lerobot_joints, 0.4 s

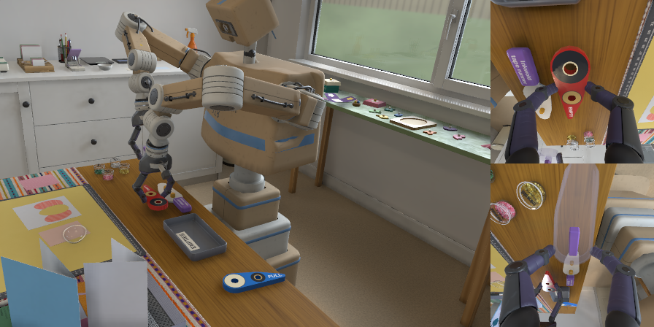R joints 128 34 -122 134 -47 10 8, 302 -160 82, 0 28 -96, -100 1 0, 55, tips 0 -35 146, 0 36 146. L joints 112 10 -113 99 -58 15 1, 386 68 46, -1 -17 -98, 100 -1 0, 39, tips 0 27 146, 0 -29 146. Torso joints 368. Base. Camera 825 1103 620, -55 -75 -38, -82 56 8
{"right_j1.pos": 127.8, "right_j2.pos": 34.3, "right_j3.pos": -122.2, "right_j4.pos": 134.3, "right_j5.pos": -46.7, "right_j6.pos": 9.8, "right_j7.pos": 8.5, "right_grip.pos": 43, "right_thumb_x.pos": 0.0, "right_thumb_y.pos": -35.0, "right_thumb_z.pos": 145.5, "right_index_x.pos": 0.0, "right_index_y.pos": 36.2, "right_index_z.pos": 146.1, "left_j1.pos": 112.1, "left_j2.pos": 10.0, "left_j3.pos": -112.6, "left_j4.pos": 99.2, "left_j5.pos": -57.7, "left_j6.pos": 14.8, "left_j7.pos": 0.5, "left_grip.pos": 31, "left_thumb_x.pos": 0.0, "left_thumb_y.pos": 26.8, "left_thumb_z.pos": 145.8, "left_index_x.pos": 0.0, "left_index_y.pos": -29.1, "left_index_z.pos": 146.3, "t1.pos": 368.1, "forward.pos": 0.0, "left.pos": 0.0, "turn_left.pos": 0.0}

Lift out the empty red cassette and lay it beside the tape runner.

{"right_j1.pos": 127.7, "right_j2.pos": 34.3, "right_j3.pos": -122.2, "right_j4.pos": 134.3, "right_j5.pos": -46.7, "right_j6.pos": 9.7, "right_j7.pos": 8.5, "right_grip.pos": 32, "right_thumb_x.pos": 0.0, "right_thumb_y.pos": -1.0, "right_thumb_z.pos": 133.8, "right_index_x.pos": 0.0, "right_index_y.pos": -12.1, "right_index_z.pos": 126.1, "left_j1.pos": 108.9, "left_j2.pos": 10.1, "left_j3.pos": -116.1, "left_j4.pos": 96.6, "left_j5.pos": -55.0, "left_j6.pos": 12.5, "left_j7.pos": -2.6, "left_grip.pos": 20, "left_thumb_x.pos": 0.0, "left_thumb_y.pos": 9.5, "left_thumb_z.pos": 140.6, "left_index_x.pos": 0.0, "left_index_y.pos": -1.4, "left_index_z.pos": 137.4, "t1.pos": 368.7, "forward.pos": 0.0, "left.pos": 0.0, "turn_left.pos": 0.0}
